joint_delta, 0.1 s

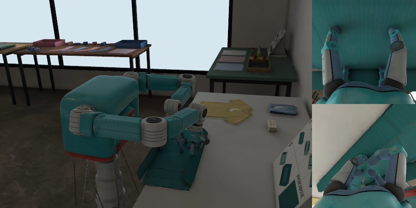R joints 90 29 -76 83 -84 88 72, 462 -42 51, -9 0 -100, -100 0 9, 4, tips 0 2 121, 19 0 91, 0 20 91, -19 0 91. L joints 82 39 -78 121 -97 85 53, 339 86 12, 0 0 -100, 70 -71 0, 126, tips 0 73 123, 74 0 123, 0 -73 123, -73 0 123. Torso joints 346. Base. Camera 689 -1295 781, -28 89 -35, 96 28 -4

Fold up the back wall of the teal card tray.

R501491499471502503479503t500497501i500500500m500500500r500500501 L486495489484498492491492t500495502i487500504m500511504r501500501 T499 B500500500
